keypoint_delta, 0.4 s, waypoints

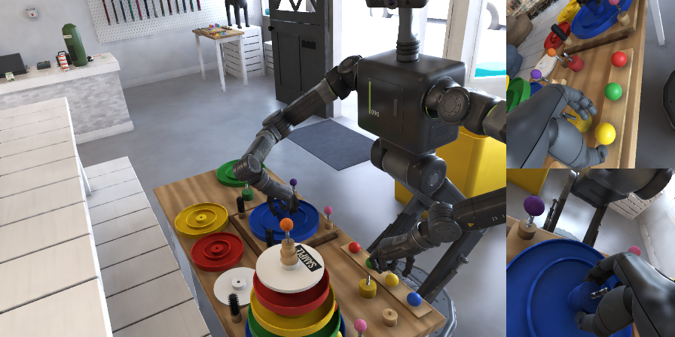R 22 781 1105, 0 100 0, 100 0 8, 39, tips 15 19 124, 24 73 126, 6 74 125, -10 41 66, -22 39 60. L 299 783 793, 0 100 0, 90 0 -44, 47, tips 15 -16 124, 24 -77 126, 6 -78 125, -10 -40 66, -22 -39 60. Base. Camera 845, -5 48 88, 99 10 0

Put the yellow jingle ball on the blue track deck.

R500500500521500523478500477t502517497i498492498m501492498r500500497l501500498 L501500500502501498494500502t500500500i500499500m500500500r500500500l500500500 B501500500
